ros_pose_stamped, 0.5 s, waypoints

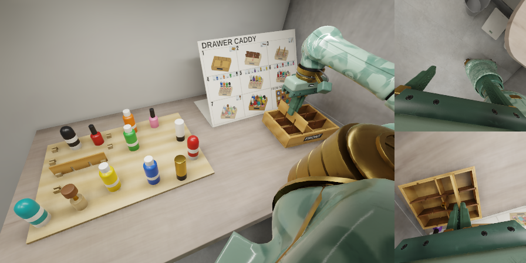R 223 -662 921, 0 0 -100, 59 81 0, 3. L 362 317 997, 0 1 -100, -18 -98 -1, 110. Base. Head -52 42. Camera 159 -66 1284, 46 -58 -67, -78 -62 0
right_pose: {position: {x: 0.2229, y: -0.6619, z: 0.9210}, orientation: {x: -0.312, y: -0.950, z: 0.002, w: 0.000}}
right_gripper: {position: 0.0029}
left_pose: {position: {x: 0.3625, y: 0.3173, z: 0.9967}, orientation: {x: -0.996, y: 0.090, z: -0.001, w: 0.004}}
left_gripper: {position: 0.1100}
base: {forward: 0.0000, left: 0.0000, turn_left: 0.000}
head: {pan: -0.899, tilt: 0.733}

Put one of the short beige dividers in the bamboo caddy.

right_pose: {position: {x: 0.2230, y: -0.6615, z: 0.9075}, orientation: {x: -0.312, y: -0.950, z: 0.002, w: -0.001}}
right_gripper: {position: 0.0000}
left_pose: {position: {x: 0.3627, y: 0.3176, z: 0.9966}, orientation: {x: -0.996, y: 0.090, z: -0.001, w: 0.004}}
